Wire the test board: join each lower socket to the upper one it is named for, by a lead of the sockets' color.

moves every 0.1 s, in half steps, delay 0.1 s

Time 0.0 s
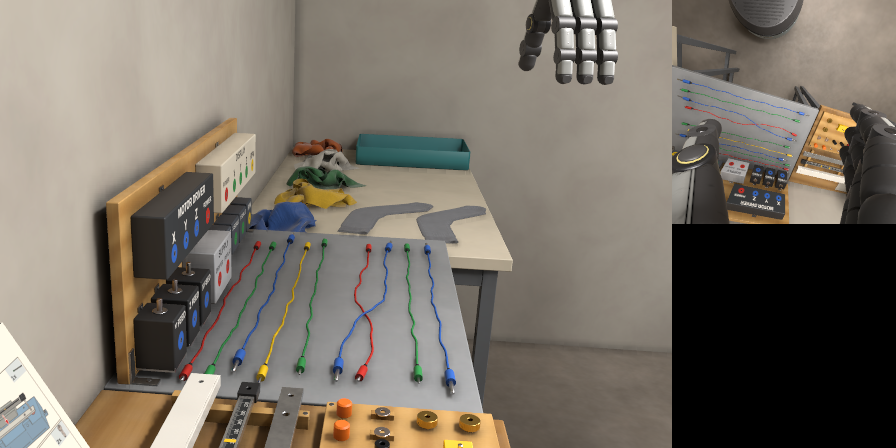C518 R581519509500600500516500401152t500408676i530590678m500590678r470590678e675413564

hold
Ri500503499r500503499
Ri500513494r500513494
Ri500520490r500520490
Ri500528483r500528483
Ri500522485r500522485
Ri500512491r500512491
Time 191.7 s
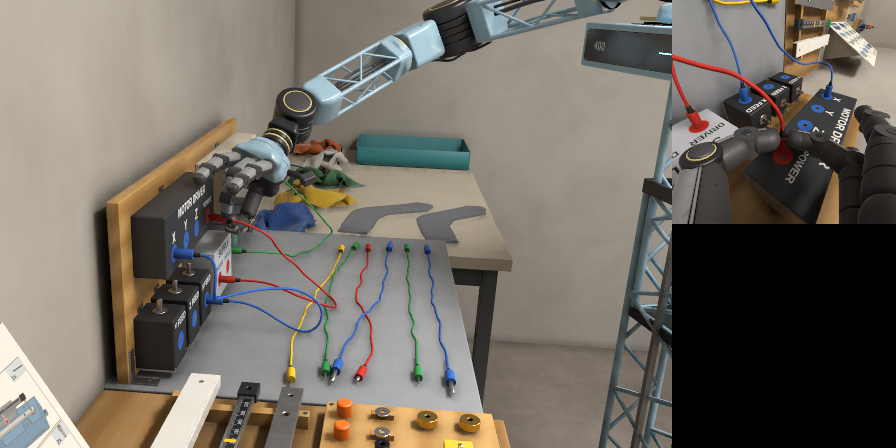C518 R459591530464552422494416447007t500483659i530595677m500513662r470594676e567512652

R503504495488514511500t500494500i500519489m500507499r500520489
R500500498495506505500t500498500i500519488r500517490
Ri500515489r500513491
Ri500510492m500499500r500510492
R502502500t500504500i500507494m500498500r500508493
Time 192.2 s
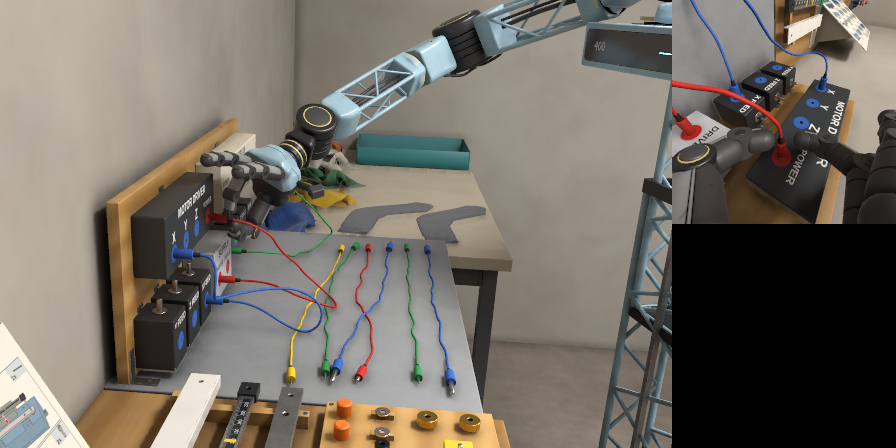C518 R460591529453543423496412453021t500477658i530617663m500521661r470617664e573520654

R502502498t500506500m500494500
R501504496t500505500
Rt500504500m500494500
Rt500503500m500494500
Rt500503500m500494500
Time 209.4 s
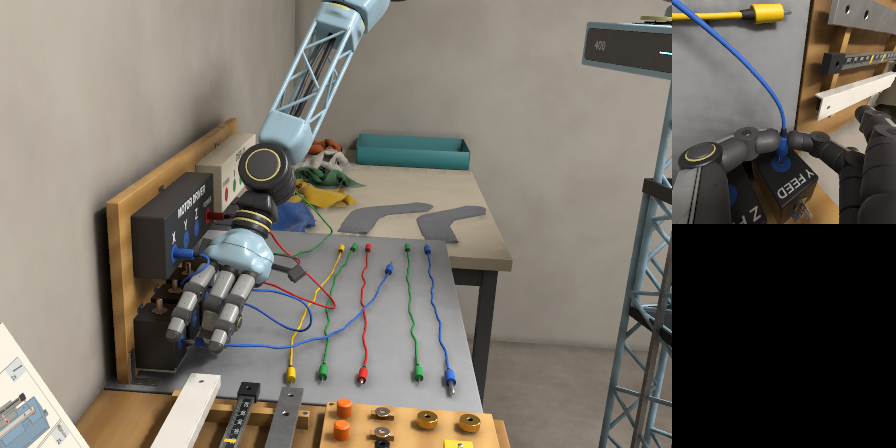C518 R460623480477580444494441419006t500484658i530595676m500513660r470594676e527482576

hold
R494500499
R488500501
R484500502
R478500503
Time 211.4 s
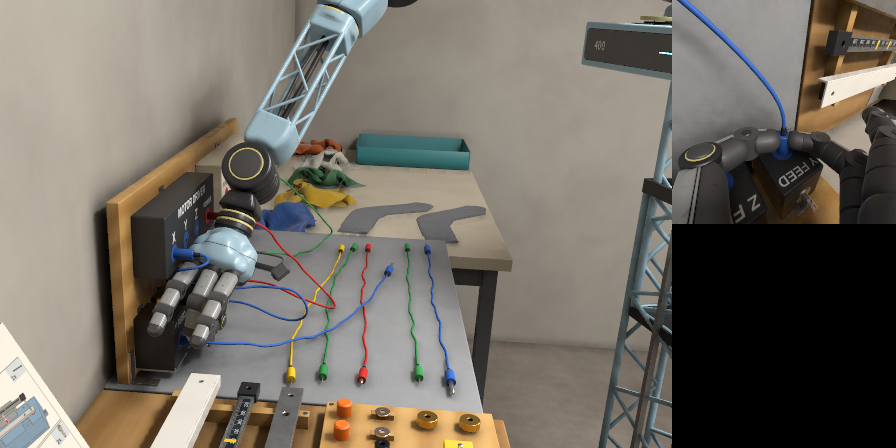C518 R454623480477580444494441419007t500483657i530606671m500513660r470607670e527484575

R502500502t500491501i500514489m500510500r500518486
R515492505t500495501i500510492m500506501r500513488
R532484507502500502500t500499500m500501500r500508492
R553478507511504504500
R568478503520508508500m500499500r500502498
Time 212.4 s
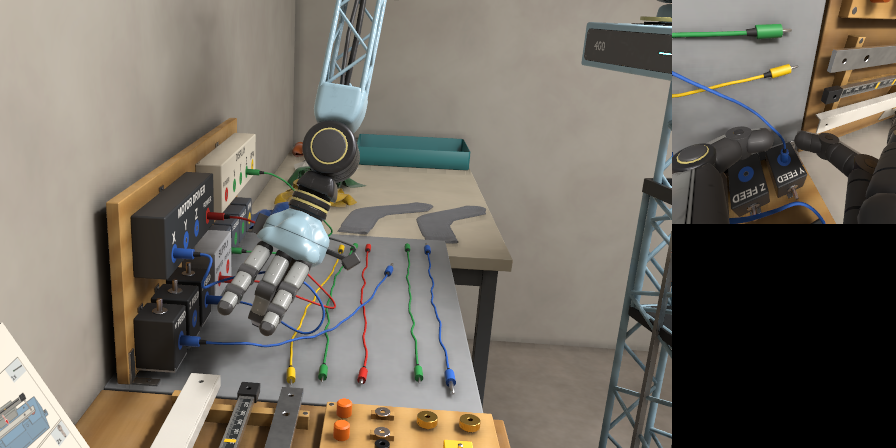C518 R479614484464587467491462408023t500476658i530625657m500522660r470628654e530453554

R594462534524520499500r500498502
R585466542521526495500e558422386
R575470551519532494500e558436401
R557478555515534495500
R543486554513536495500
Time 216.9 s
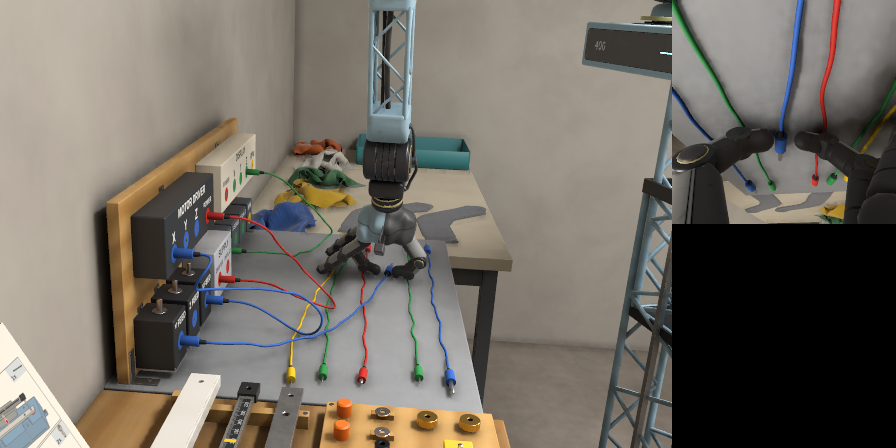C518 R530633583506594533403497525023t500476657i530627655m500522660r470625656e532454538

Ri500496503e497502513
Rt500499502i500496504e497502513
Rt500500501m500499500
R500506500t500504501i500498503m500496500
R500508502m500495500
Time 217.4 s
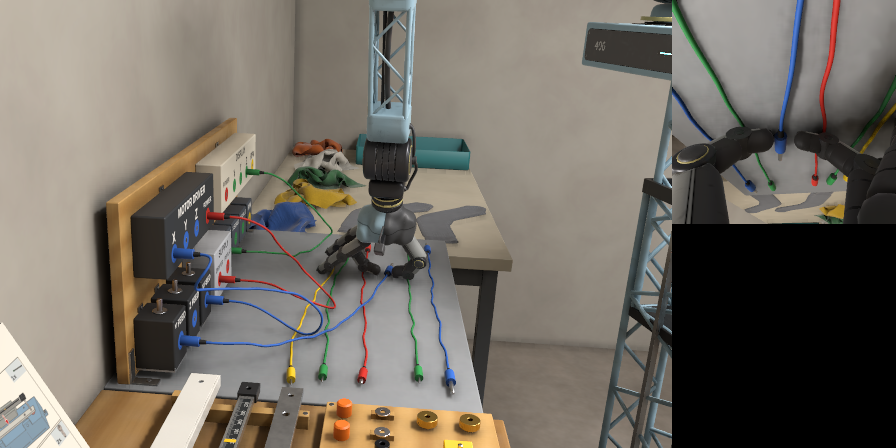C518 R530633583506594533403497525022t500476657i530627655m500522660r470625656e532454538

hold
Rt500503501m500496500
Rm500496500
Rt500503501m500496500
Rt500503501m500496501
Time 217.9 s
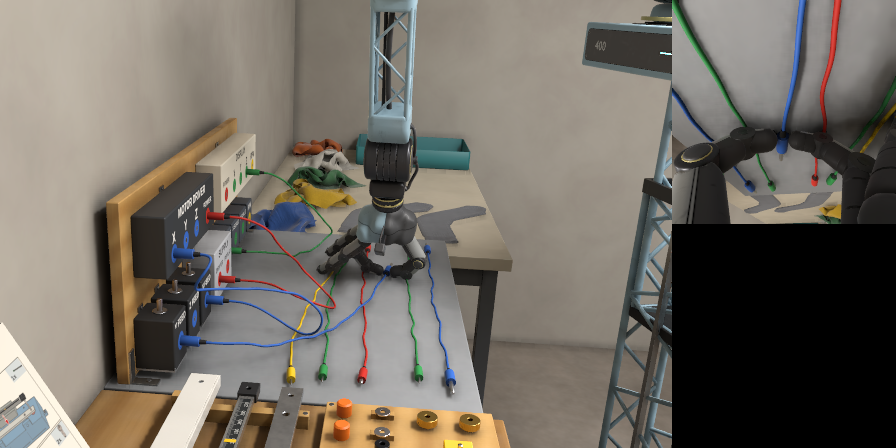C518 R530633583506594533403497525012t500480657i530626655m500515660r470625656e533455536

Rt500502499m500495497r500498501
Rt500510494i500495504m500481488r500495504
R500506502t500518488i500492507m500470477r500493506
R500490500501500496500t500522486i500489509m500466474r500492506e494484538
R503474495t500522486i500488510r500492506
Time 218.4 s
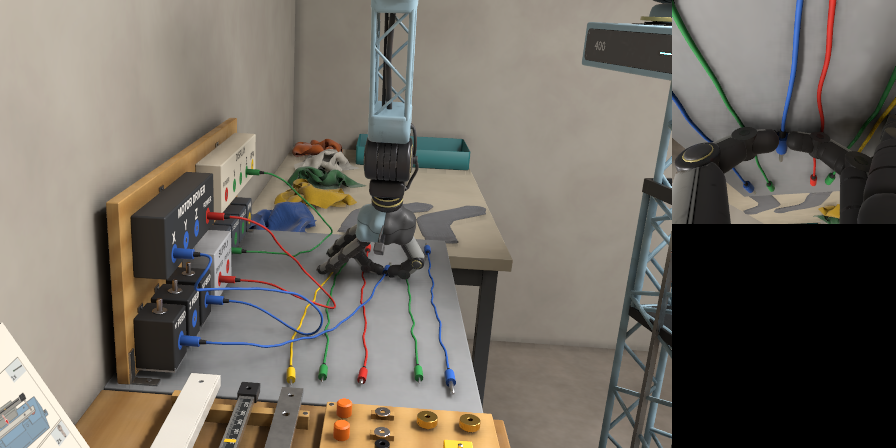C518 R530632583505594533403496525007t500482656i530623658m500513659r470620661e533455534

R503464495t500523486i500489508m500466474r500492506
R503462495i500494504r500492505
R499474496t500520488i500496503m500469478r500492505
R502490498t500516490i500497502m500473482r500492505
Rt500513492m500478486r500492505
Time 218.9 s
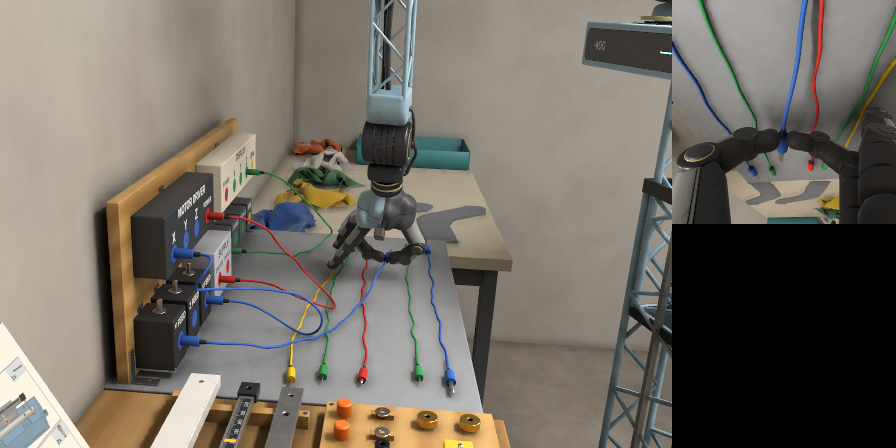C518 R530625581507594534403498525007t500483657i530605672m500513660r470607669e533446542

Rt500511494i500499500m500481489r500492505
R500496498500498500500i500502499r500491504
R493476489500488502500
R487454478501478504500i500499500r500495502
R488452474501478506500i500500499
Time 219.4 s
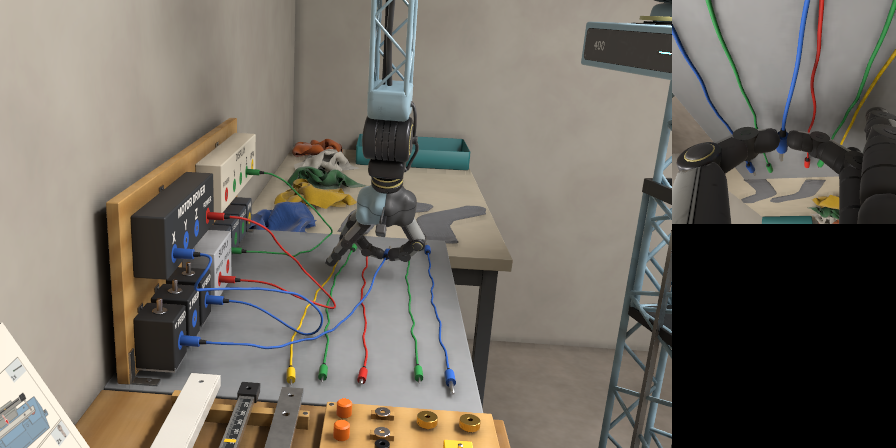C518 R529621580504594534402497519007t500483658i530606672m500513660r470595676e534444540

R491466479501482506500
R492476483501486504500i500497502
R492476483501486504500i500493504e547512389
R490476484501486506500e555522379
R490478476501484506500t500512493i500498501m500479487r500501500e561532378
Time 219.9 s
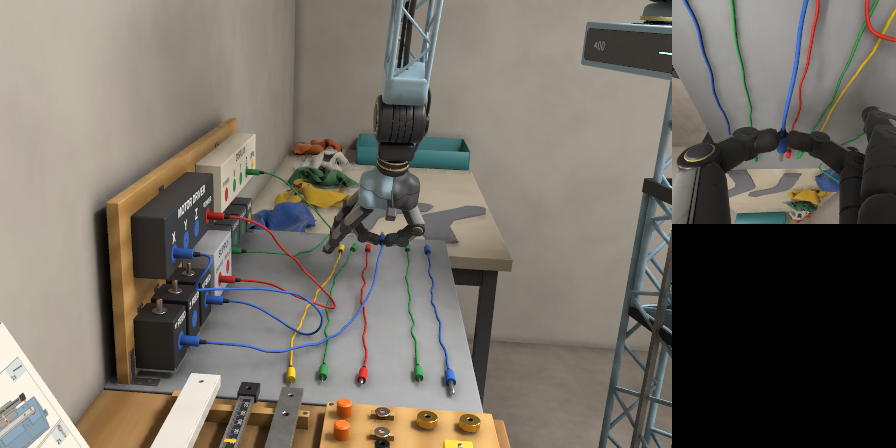C518 R526613575495594534400493504007t500483658i530600674m500513660r470594676e545441513

R488482472500484508500t500515491i500499500m500476484e561534388
R485484471500484510500t500512493i500498501m500480488r500499500e560534402
R485484469500482510500m500479487e559530415
R482484455499478513500t500511494i500498501m500481489r500499500e570538408
R475484444498472517500i500499500e579546404
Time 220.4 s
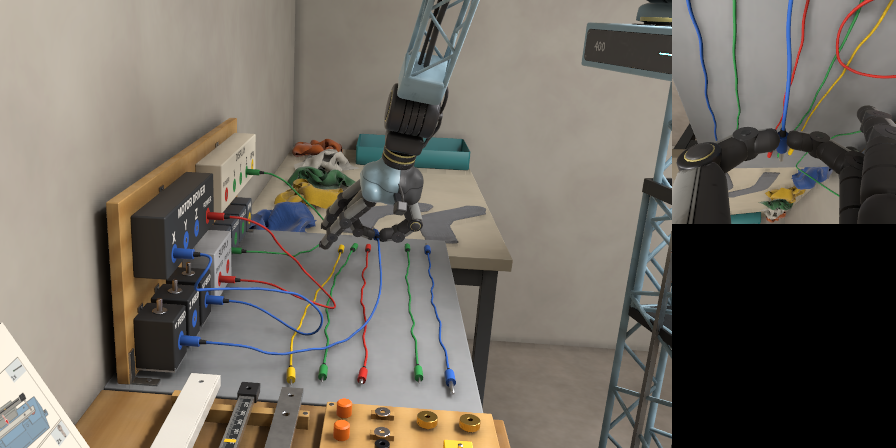C518 R522608566482593532402485488007t500483658i530597676m500513660r470593677e560448486

R473484436496470519500t500514492m500478486r500501500e585552405
R470484433494468520500t500516490i500499500m500474483e587562413
R471484433494468520500t500518489i500499500m500471480e590566418
R471486433492468520500t500520487m500468476e581566432
R470486433490468521500t500522485m500465473e568560448
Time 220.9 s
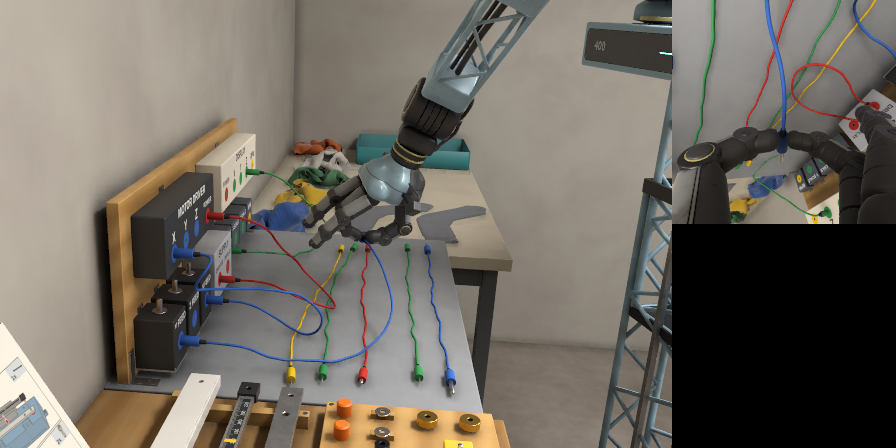C518 R514603548459589519413468463007t500483658i530595676m500513660r470594676e581461464

R471486435490468519500t500523484m500464471
R471486435489468517500e539542475
R469486435487468517500e520530487
R467486436485470516500e511530493
R466488438485470516500e503532497
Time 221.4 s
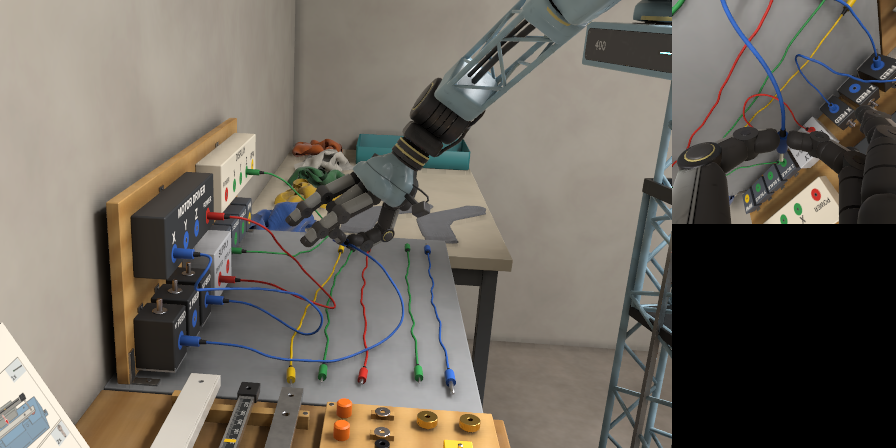C518 R506598529443582496433451444006t500483658i530595676m500513660r470594677e594472455

R464488440485468514500
R462486441483468514500
R458488442482468512500
R457490444482468510500
R453490445479468509500
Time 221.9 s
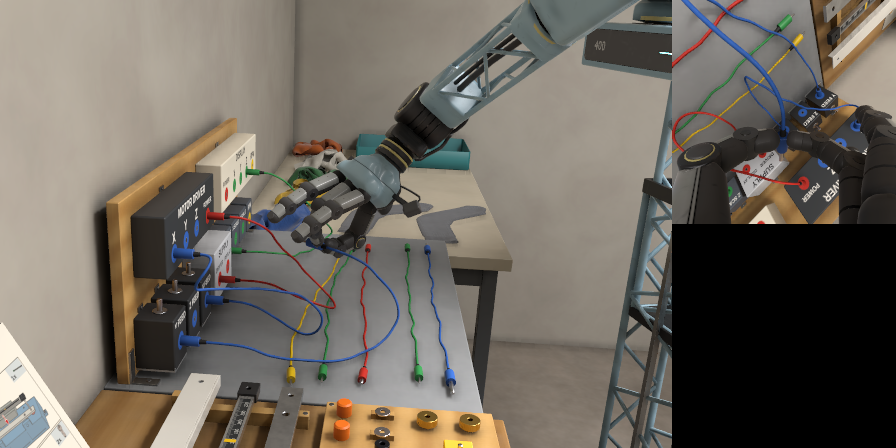C518 R495594512439572468458436436006t500483658i530595676m500513660r470594677e593479455

R448490452479468509500
R445490457479468509500
R443492464479470507500
R437496473477470505500
R433498486476470503500
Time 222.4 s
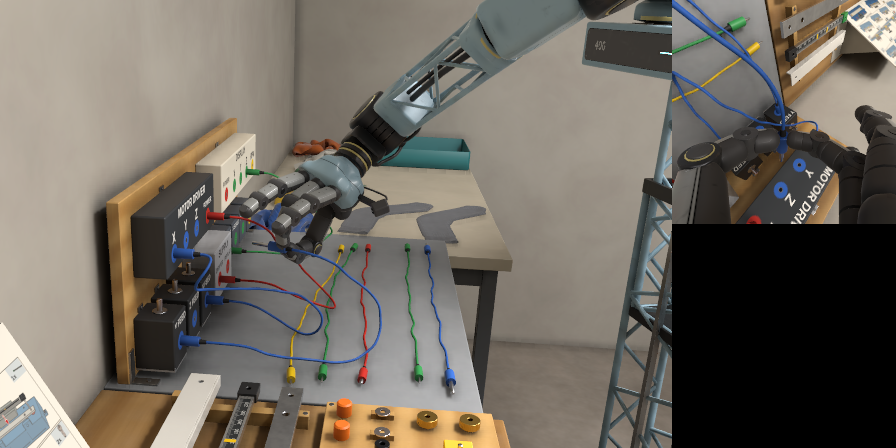C518 R482591499447560440482423439006t500483658i530595676m500513660r470594677e580485463

R430500499476470503500
R434500507478472503500e420546582
R457502510486482501500e447530557
R485502507494494499500e477512526
R498500502i500499500m500465472
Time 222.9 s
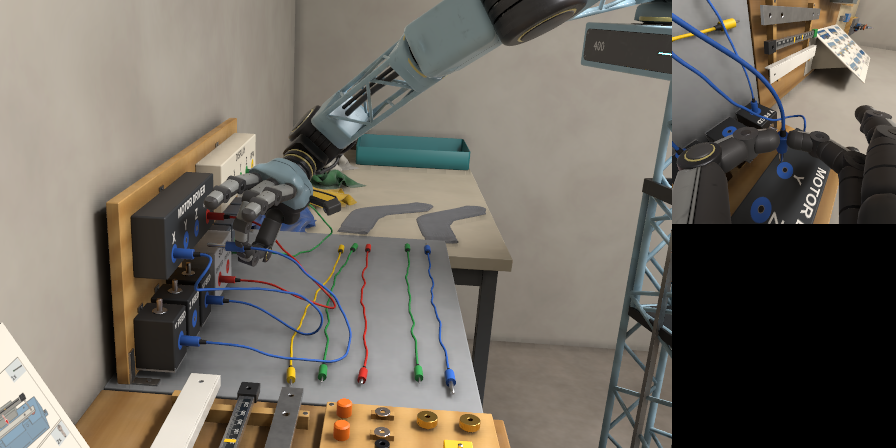C518 R468590497461548421496414450006t500483658i530595676m500513660r470594677e561495480

Rt500520487i500496502m500469477r500496501
Rt500516490i500491503m500473482r500493503
Rt500513492i500492503m500478486r500493503
R500500502t500511493i500498501m500481488r500498501
R499500504i500504499r500503499
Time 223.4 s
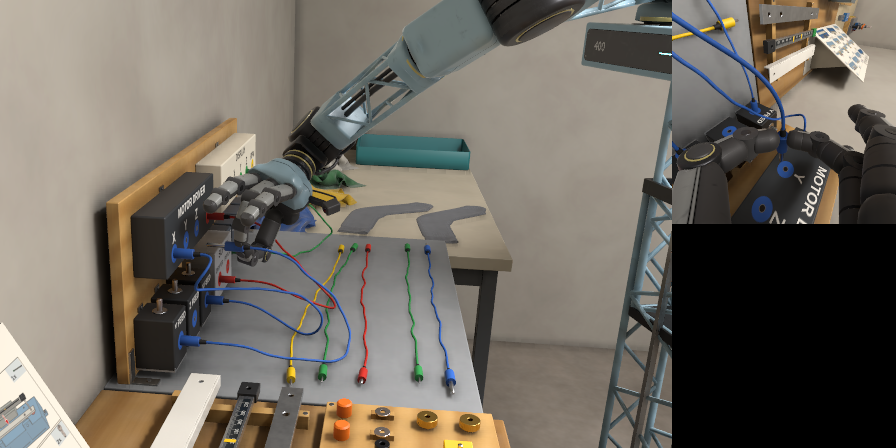C518 R468590498461547421496413450007t500483658i530587679m500513661r470588679e560495481

hold
Ri500504498r500505498
hold
hold
R481494498499498496500e480478519
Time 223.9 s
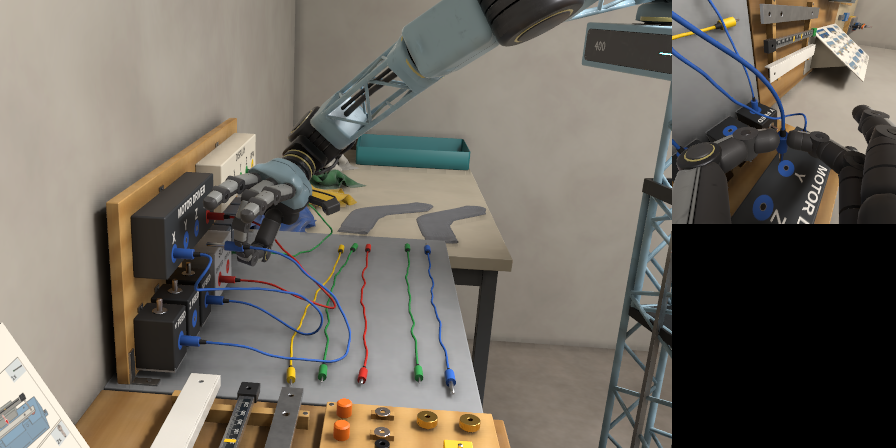C518 R467590498461547421496413450007t500483658i530592677m500512661r470593677e560495482

R462488496498494492500i500502500r500501499e463462537
R461488499t500513493m500480487e469472534
R474496502t500515491i500501500m500476484r500501499
R482498500500500498500i500499500
R485500499t500512493i500498501m500481488r500499501
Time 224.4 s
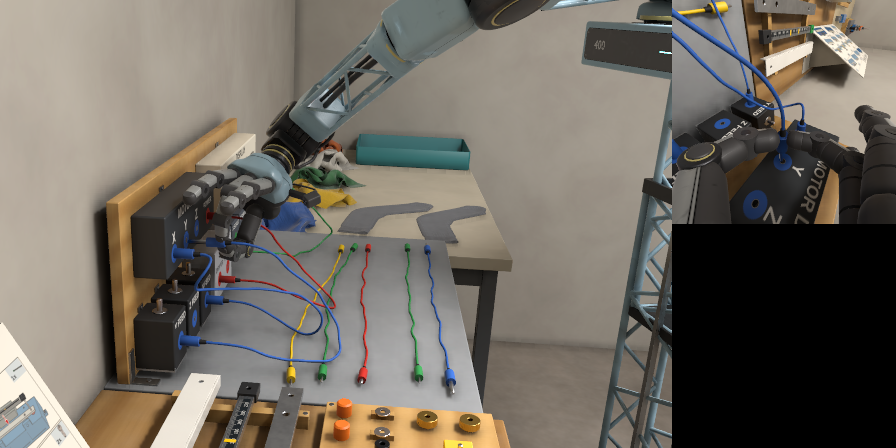C518 R460589498465548420494413451007t500483658i530594677m500512660r470594676e554490488

R490500502i500499500r500499501
Rm500479487
Rt500515491i500501499m500476484r500501500
Rt500517489m500473480
Rt500519487m500470477
Rt500521486m500467474
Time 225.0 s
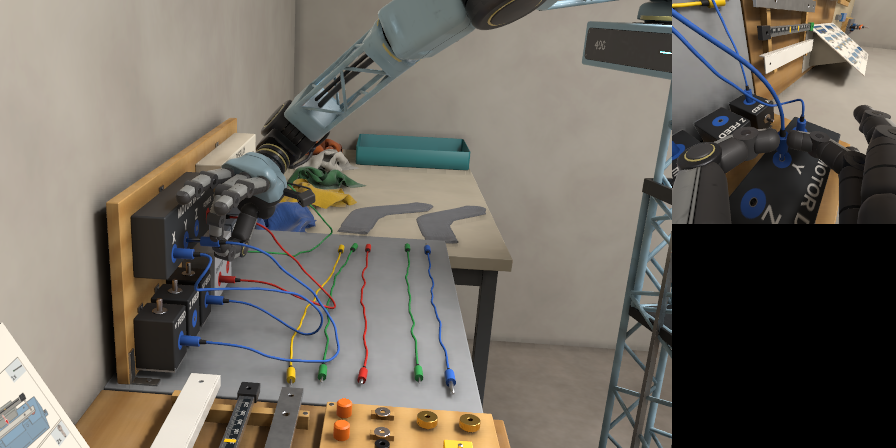C518 R458589498465548420494413451007t500483658i530594676m500513661r470595677e553490489

Rt500523484m500464470
R496500501
R490500502
R486500503
R484500504
R482500504
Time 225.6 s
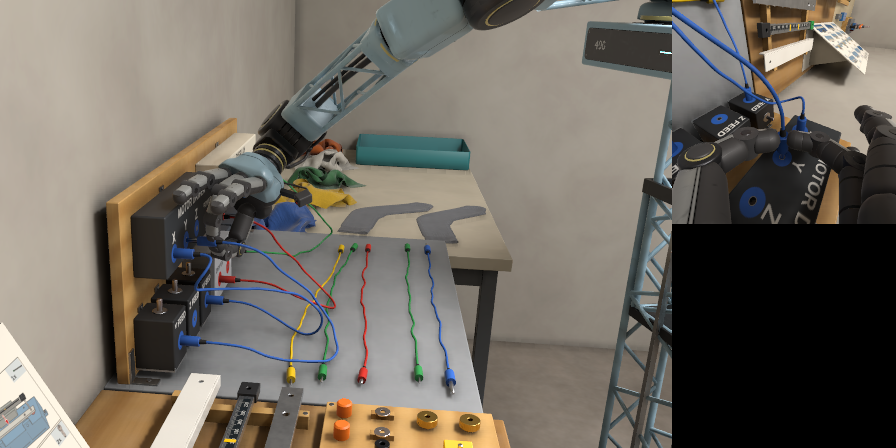C518 R457589498465548420494413451006t500483658i530594676m500513661r470595677e552490490

R480500502
R480500502
R479500505
R479500505
R478500503
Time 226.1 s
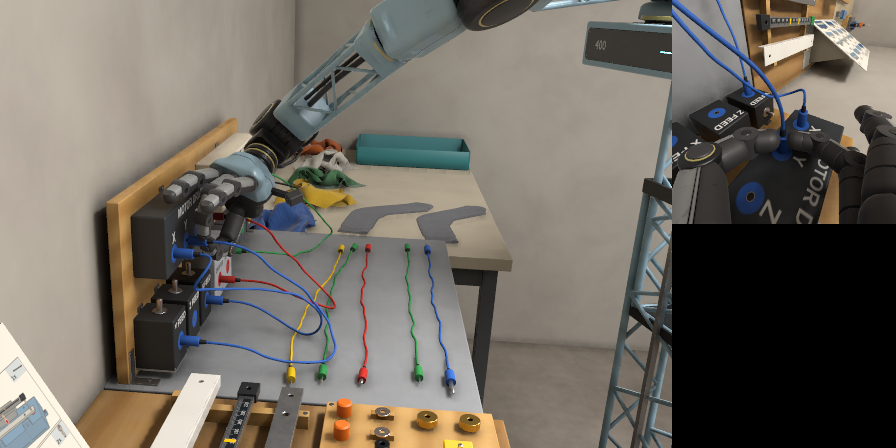C518 R453589498465548420494413451006t500483658i530594676m500513660r470595677e551491493

R480498504e495506507
R479498507e495508507
hold
hold
hold
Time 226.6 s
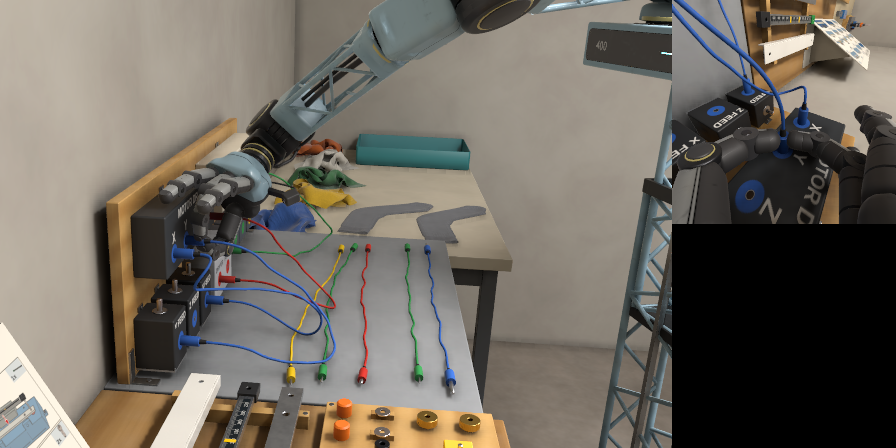C518 R452589498466548419494413451006t500483657i530594676m500513660r470595677e550492493

Re486480518
Re476456530
Re470448540
R480500504
R480498502e471450543
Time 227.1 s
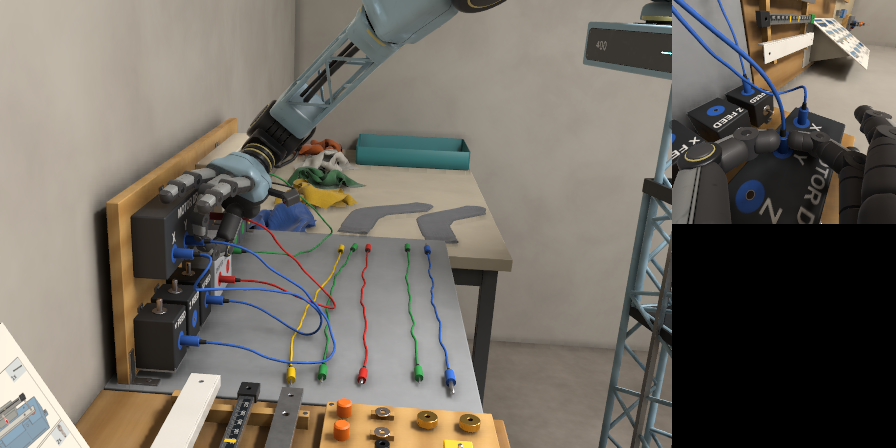C518 R452589498465548419494413451006t500483657i530594676m500513660r470595677e547485497

hold
hold
R480498502502500500500
hold
hold
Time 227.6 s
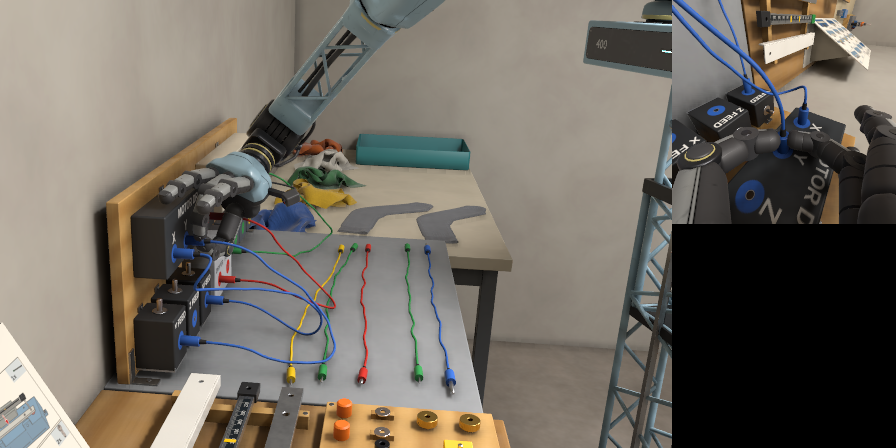C518 R452589498465549420494413450006t500483657i530594676m500513660r470595677e544478502

R482498502
Re442394634
Re430372670
Re443396656
Re465438617
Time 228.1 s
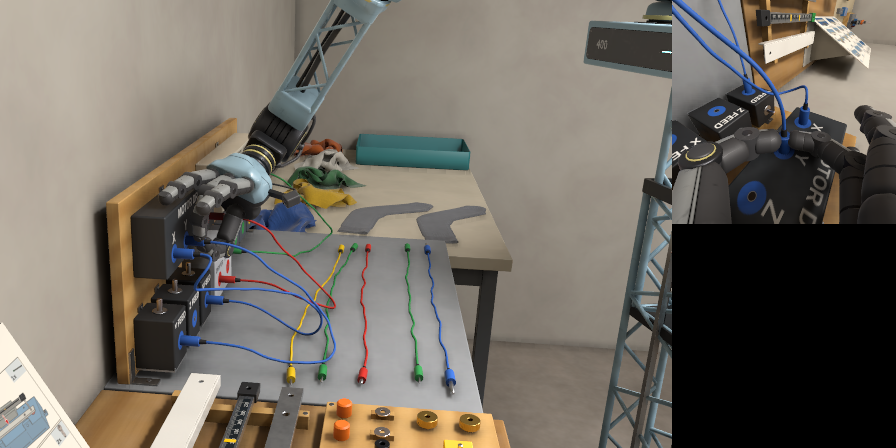C518 R452589498464548420493413451006t500484657i530594676m500514661r470595677e538467515

R482494500e479468579
Re484480565
Re487484560
Re489486560
Re489488562
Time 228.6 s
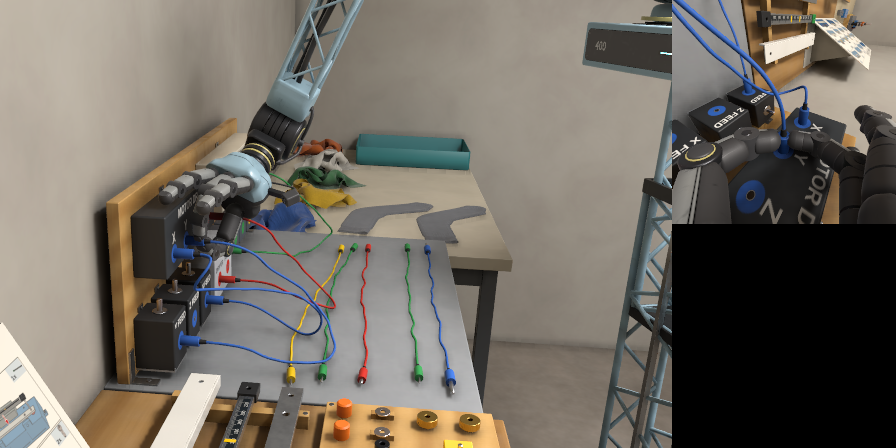C518 R452589499465549420493414450006t500484657i530594676m500514660r470595677e532456537

Re490490566
Re492494563
Re492498565
R481494498e494498565
Re495502561
